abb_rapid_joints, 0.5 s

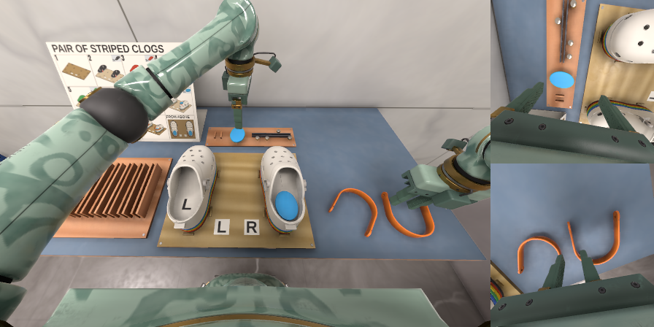R joints 129 97 -124 133 116 -105 84, 336 -401 65, 0 1 -100, -25 -97 -1, 30. L joints 92 1 -64 60 118 -135 6, 595 12 138, 1 -1 -100, -99 13 -1, 104. Torso joints 244. Base. Head 0 55. Camera 179 0 458, 57 0 -82, 0 -100 0
T_ROB_R: MoveAbsJ [129.4,97.2,-124.3,133.2,116.3,-104.7,84.3], vmax, fine, tool0;
T_ROB_R: g_MoveTo 30.2;
T_ROB_L: MoveAbsJ [92.4,0.8,-63.7,59.6,118.1,-135.3,6.3], vmax, fine, tool0;
T_ROB_L: g_MoveTo 104.4;
Set_torso [243.6];
Set_base [0.0,0.0,0.0];
Set_head [0.0,55.0];

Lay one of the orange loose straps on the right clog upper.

T_ROB_L: MoveAbsJ [86.2,-2.7,-60.9,46.0,100.3,-123.1,-13.6], vmax, fine, tool0;
